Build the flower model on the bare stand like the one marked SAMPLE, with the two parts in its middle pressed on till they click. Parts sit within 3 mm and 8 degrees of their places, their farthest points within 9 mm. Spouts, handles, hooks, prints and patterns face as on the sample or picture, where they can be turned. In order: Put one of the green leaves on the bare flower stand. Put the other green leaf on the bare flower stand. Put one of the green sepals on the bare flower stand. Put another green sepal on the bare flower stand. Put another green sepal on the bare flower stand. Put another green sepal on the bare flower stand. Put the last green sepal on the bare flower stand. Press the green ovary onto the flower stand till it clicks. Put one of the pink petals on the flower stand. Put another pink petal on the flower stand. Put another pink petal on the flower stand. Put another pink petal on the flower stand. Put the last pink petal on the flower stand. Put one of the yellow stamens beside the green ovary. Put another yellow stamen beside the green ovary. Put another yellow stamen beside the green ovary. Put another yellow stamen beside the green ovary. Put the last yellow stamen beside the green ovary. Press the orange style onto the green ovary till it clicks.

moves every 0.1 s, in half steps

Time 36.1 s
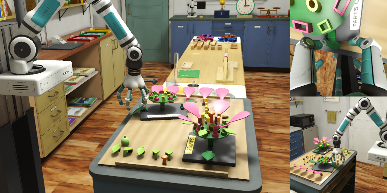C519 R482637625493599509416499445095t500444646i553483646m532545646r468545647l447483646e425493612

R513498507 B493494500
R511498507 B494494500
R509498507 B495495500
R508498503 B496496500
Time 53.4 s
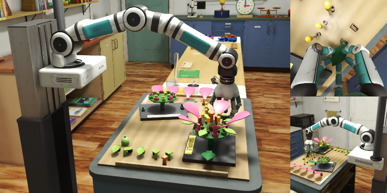C519 R582637586503599512585504447041t500471646i526492646m517523646r484523646l473491646e490535605

Rt500501500m499499499l502501500
hold
hold
Ri499500500
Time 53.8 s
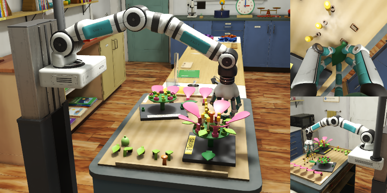C519 R582637586503599512585504447040t500472646i526492646m516522645r484523645l473491646e490535605

Rt500501500l502501499
hold
Rm499500500r500498500
hold
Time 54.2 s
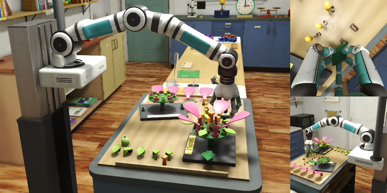C519 R582637586503599512585504447039t500473646i525492646m516522645r484523645l474490646e490535605

Rr501498500l501502500
R498498500
R500498502
R500498504
